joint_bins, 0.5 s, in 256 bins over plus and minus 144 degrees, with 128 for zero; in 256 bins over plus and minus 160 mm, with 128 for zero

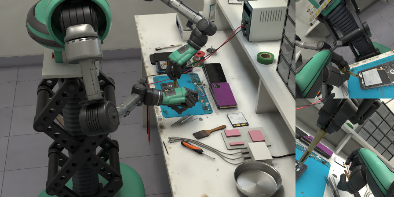R joints 8 40 -67 108 119 61 -79, 399 -94 817, 62 1 -79, 79 2 62, 16, tips 17 25 106, 17 68 107, 6 44 74, -10 41 66, -21 39 60. L joints 67 20 -85 77 107 -92 -109, 359 10 895, -5 -4 -100, 96 26 -6, 5, tips 15 -38 124, 23 -57 125, 6 -58 124, -10 -43 56, -22 -42 51. Torso joints 342. Base. Camera 75 -1509 1888, 9 81 -58, 99 -12 -1

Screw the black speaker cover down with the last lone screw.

128 128 128 128 128 128 128 42 128 128 128 128 128 128 128 128 128 128 128 128 128 128 128 128 128 128 128 128 128 128 0 128 128 128 128 128 128 128 126 128 128 128 128 128 128 128 128 128 128 128
